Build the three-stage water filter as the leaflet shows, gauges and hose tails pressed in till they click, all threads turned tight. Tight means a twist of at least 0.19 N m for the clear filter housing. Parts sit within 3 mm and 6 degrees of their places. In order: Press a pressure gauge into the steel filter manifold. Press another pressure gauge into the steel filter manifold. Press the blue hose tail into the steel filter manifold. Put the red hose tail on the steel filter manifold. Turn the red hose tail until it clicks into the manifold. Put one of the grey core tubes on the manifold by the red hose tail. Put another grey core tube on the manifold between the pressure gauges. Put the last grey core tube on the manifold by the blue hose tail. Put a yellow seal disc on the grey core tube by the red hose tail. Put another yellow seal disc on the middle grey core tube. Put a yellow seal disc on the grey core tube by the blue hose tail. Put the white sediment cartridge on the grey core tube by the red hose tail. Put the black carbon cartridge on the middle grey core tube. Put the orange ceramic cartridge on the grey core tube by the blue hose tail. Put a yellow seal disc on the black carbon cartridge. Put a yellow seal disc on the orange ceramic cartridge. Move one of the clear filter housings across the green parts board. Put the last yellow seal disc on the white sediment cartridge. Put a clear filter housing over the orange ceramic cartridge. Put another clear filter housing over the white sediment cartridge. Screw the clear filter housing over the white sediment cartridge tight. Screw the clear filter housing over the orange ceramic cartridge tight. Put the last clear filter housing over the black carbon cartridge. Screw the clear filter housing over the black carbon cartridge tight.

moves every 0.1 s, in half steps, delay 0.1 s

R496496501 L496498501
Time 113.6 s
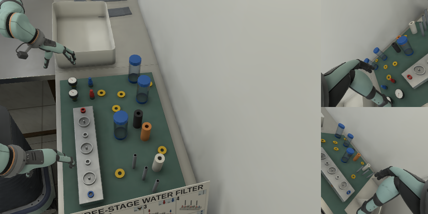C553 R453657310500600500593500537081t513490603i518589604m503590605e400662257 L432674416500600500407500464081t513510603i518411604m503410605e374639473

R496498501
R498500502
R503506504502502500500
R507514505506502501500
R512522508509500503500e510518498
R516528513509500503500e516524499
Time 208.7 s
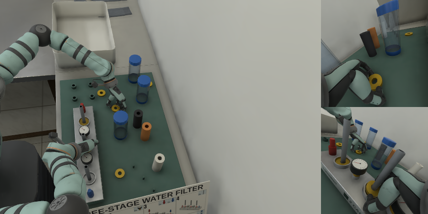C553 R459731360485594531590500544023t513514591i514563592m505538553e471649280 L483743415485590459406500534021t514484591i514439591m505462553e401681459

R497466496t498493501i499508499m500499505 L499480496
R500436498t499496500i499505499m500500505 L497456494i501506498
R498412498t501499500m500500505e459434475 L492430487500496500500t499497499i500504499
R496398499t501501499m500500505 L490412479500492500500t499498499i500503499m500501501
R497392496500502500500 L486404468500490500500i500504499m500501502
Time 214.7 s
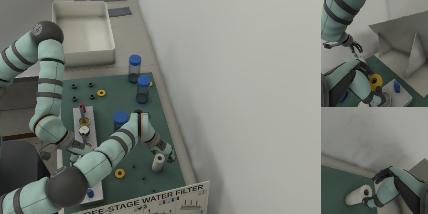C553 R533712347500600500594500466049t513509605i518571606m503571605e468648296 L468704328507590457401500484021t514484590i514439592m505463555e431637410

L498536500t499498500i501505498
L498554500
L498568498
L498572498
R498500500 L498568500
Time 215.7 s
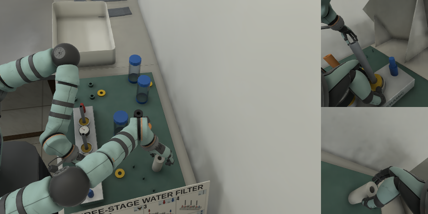C553 R533719347500600500594500466047t513509605i518569606m503569605e469650297 L468731328507590457401500484021t513484591i514438591m505463555e442654406

Rt500504500i500495500m500495500 Lt500503500i500499500
Rt500504500i500495500m500495500 Lt499503500i500498500
Rt500504500i500494500m500495500 L498492498t498506500i499494499m500500501
Rt500505500i500494500m500495500 L498466498t498507501i499494500m500500504
Rt500500499i500499500m500494500 L498436500t499504500m500500505
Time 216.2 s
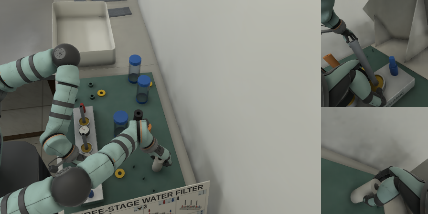C553 R532722347500600500594500466035t513514605i518562606m503562605e469651297 L468730328507590457401500484027t513488591i514435591m505463555e442654406

R498494498t500504499i500497499m500499499 L498412500t501501500m500500505
R496488499t501510499i500495499m500499499 L498398500m500500504e456432516
R494472501500498500500t501516497i500491498m500498498 L499392504e449432521
R486454502500492500500m500496499 L499396516502504500500t500499500
R465440506500486500500t501515497i499490498m500495499 L499424551504508499500
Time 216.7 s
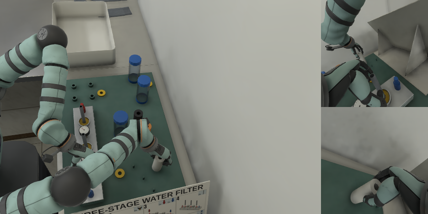C553 R532720347500600500594500467033t513515605i518561606m503560605e468650297 L468707328507590457401500484032t513492591i513431591m505463562e432637410

R445428513500478500500 L503452587506512499500
R431426522500474500500 L502476605508514501500
R419428526500470500500 L500488609508516501500
R416434529500468500500 L498496608508516499500
R414438529500466502500 L498500606510518498500
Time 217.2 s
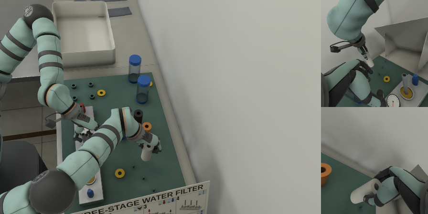C553 R517702351501600500599499488032t513516604i517561606m503560605e462636288 L469695351503592461400501496031t513491591i513431591m505463562e416638434

R412440533500464502500 L498504606512518500500
R413442537500462502500 L498510606512518500500
R413446539500462502500 L498514606512520498500
R414450541500464502500e478478502 L495514604512520498500e435532537
R412452545500464502500 L495516604512520498500
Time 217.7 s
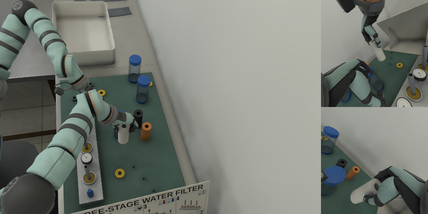C553 R494687361500600500598500522032t513516604i517561606m503560605e455627283 L468698381499595469401503513031t513491591i513431591m505463562e396650453

R413454549500464500500 L495520602510520498500
R413460551500464500500 L493524603510520500500
R414466555500466502500 L493526601512518500500
R417474559500468502500 L492530599512518498500
R419482560500472500500 L490534597510516498500
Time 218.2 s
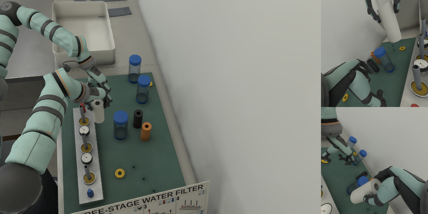C553 R470676375500600500585500553032t513516604i517561606m503560605e449622288 L466704411495598478405502531031t513491591i513431591m505463562e380658460

R425498559500476500500 L489540591508514499500
R438514551502482502500t500514497m501495498 L487546581508512499500
R463526531502490502500 L489546557506508499500
R484528511 L493542532504504499500
R496516501 L498524511
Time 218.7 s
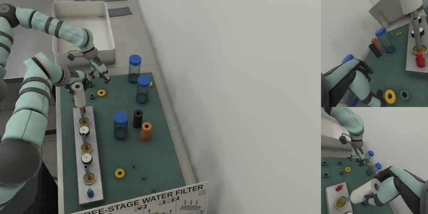C553 R452679390500600500573500568032t513515604i517560606m504560605e446624300 L464718436494599485409501542031t513491591i513431591m505463562e375663461

R499504496
hold
hold
L498496498
hold
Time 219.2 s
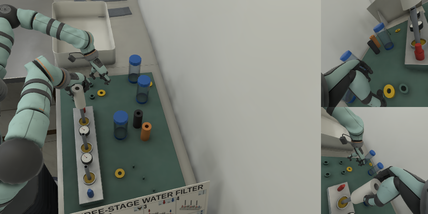C553 R452680390500600500573500568032t513515604i517560606m504560605e446624300 L463720437494599486409501542031t513491591i513431591m505463562e375663461

hold
hold
hold
hold
R499496494 L499496494
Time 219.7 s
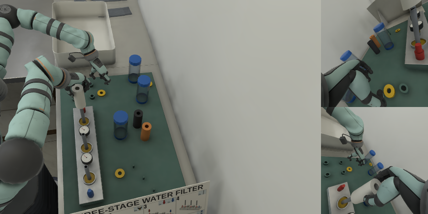C553 R452680390500600500573500568032t513515604i517560606m504560605e446624300 L463720437494599486409501542031t513491591i513431591m505463562e375663461

hold
hold
hold
R496504499 L500496498
R496510499
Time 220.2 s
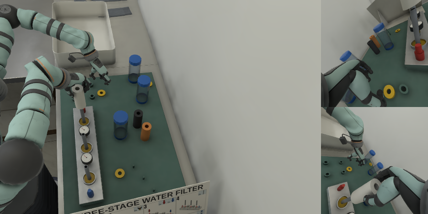C553 R453680390500600500573500568032t512515604i517560606m504560605e446624300 L464720436494599486409501542031t513491591i513431591m505463562e375663461

R495512497
R497512496
hold
hold
hold
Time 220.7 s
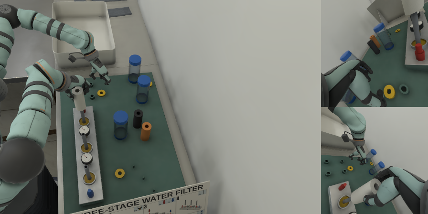C553 R452684390500600500573500569032t512515604i517560606m504560605e447625301 L464720436494599486409501542031t513491591i513431591m505463562e375663461

R497518496
R497540496
R500558498e507514517
R500570498
R497576496
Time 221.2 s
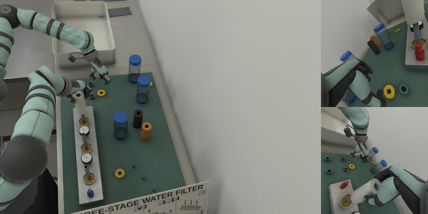C553 R452694390500600500573500568032t512515604i517560606m504560605e448627304 L464720436494599486409501542031t513491591i513431591m505463562e375663461

R497574496
R497560496
R499542496t501511498i500492498m500496499
R500522498t500504500i500497500m500499500
R498508498t500499500i500501500m500501500
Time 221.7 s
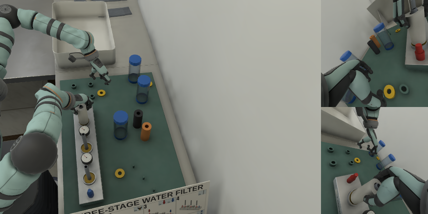C553 R452710390499600500573500568032t512515604i518560606m504560605e450632308 L464720436494599486409501542031t513491591i513431591m505463562e375663461

R497502496t500499500i500502500m500502500
Rt500499500i500502500m500502500
Rt500498500i500503500m500503500
R498492498t500495500i500507500m500507500
R498472498t500493500i500508500m500508500
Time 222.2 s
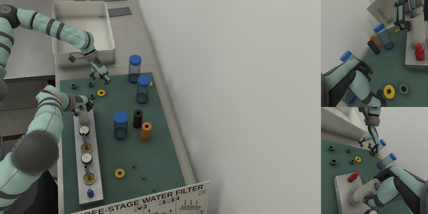C553 R452712390500600500573500568038t512513604i518563606m504563605e451633309 L464720436494599486409501542031t513491591i513431591m505463562e375663461

R500450498t500496500
R502426500
R509412505500502500500
R537426516500504500500m500501500
R569450525500506500500
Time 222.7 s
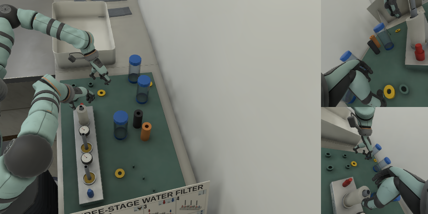C553 R453697391500600500573500568050t512508604i518571606m503570605e449628304 L464720436494599486409501542031t513491591i513431591m505463562e375663461

R591472525500508500500
R599486522500510498500
R600494515502510498500
R599502510502510498500
R598510504502510498500
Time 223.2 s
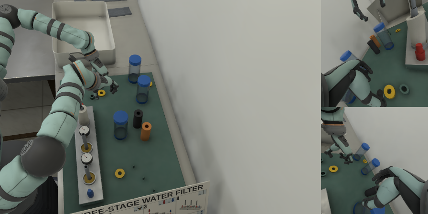C553 R477690398499600500578501562050t512508604i518571606m503571605e455637308 L464720437494599486409501542031t513491591i513431591m505463562e375663461

R598520502502510498500e519552529
R595534496502510498500
R586546491500508498500
R563560487500508498500
R538568487502506498500
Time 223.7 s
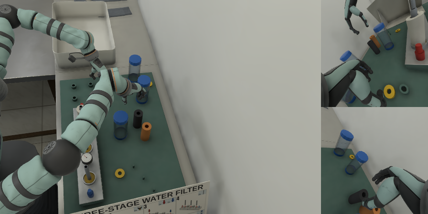C553 R504698399499600499583501555050t512508604i518571606m503571605e461651314 L464720436494599486409501542031t513491591i513431591m505463562e375663461

R517558491
R505542493502502498500
R499520496
R497506496
hold
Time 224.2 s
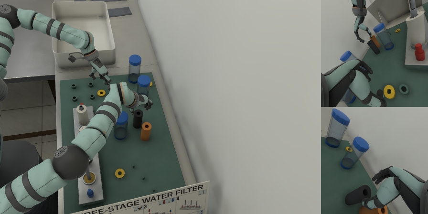C553 R510712397500600500585500553050t512508604i518571606m503571605e464658314 L464720436494599486409501542031t513491591i513431591m505463562e375663461

hold
R495518497
R495540497t500503500i500499500m500497500e501518508
R497544496t500505500i500496500m500495500
R497538496m500495500
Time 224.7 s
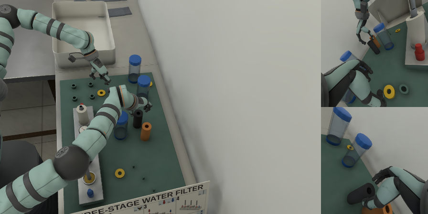C553 R509717397500600500585500552050t512508604i518571606m503570605e464660314 L464720436494599486409501542031t513491591i513431591m505463562e375663461

R495522497t500505500i500496500m500495500
R497504496t500504500i500495500m500495500
Rt500504500i500495500m500495500
R497496496t500504500i500494500m500495500
Rt500504500i500494500m500495500
